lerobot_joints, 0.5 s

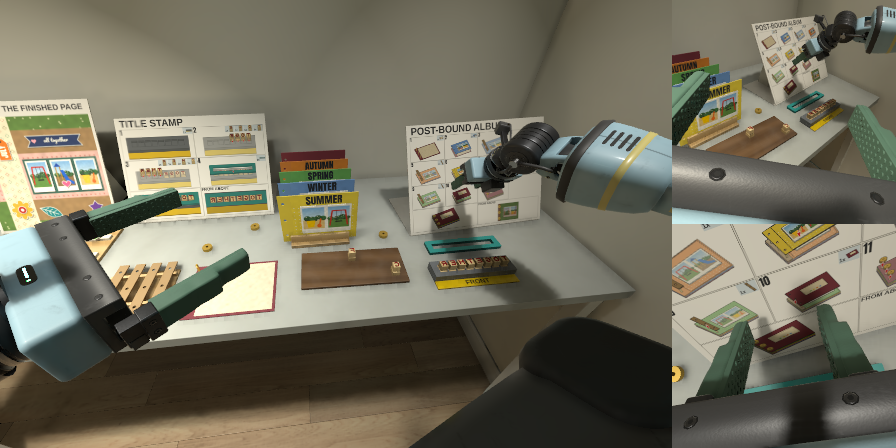R joints 117 82 -96 90 -114 51 39, 570 -615 959, 61 -24 -76, -37 -93 -1, 51. L joints 65 15 -25 137 -122 67 1, 418 -11 1161, 38 -92 -7, -92 -37 -9, 110. Torso joints 412. Base. Camera 187 -39 1328, 68 -35 -64, -46 -89 0
{"right_j1.pos": 117.3, "right_j2.pos": 82.3, "right_j3.pos": -96.0, "right_j4.pos": 90.2, "right_j5.pos": -114.1, "right_j6.pos": 50.7, "right_j7.pos": 39.2, "right_grip.pos": 46, "left_j1.pos": 65.2, "left_j2.pos": 15.2, "left_j3.pos": -24.6, "left_j4.pos": 137.5, "left_j5.pos": -122.2, "left_j6.pos": 66.7, "left_j7.pos": 1.3, "left_grip.pos": 100, "t1.pos": 411.7, "forward.pos": 0.0, "left.pos": 0.0, "turn_left.pos": 0.0}

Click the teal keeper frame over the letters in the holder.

{"right_j1.pos": 115.2, "right_j2.pos": 78.6, "right_j3.pos": -95.2, "right_j4.pos": 91.0, "right_j5.pos": -128.8, "right_j6.pos": 63.4, "right_j7.pos": 67.5, "right_grip.pos": 46, "left_j1.pos": 65.2, "left_j2.pos": 15.2, "left_j3.pos": -24.6, "left_j4.pos": 137.5, "left_j5.pos": -122.2, "left_j6.pos": 66.7, "left_j7.pos": 1.3, "left_grip.pos": 100, "t1.pos": 411.7, "forward.pos": 0.1, "left.pos": -0.2, "turn_left.pos": 0.0}
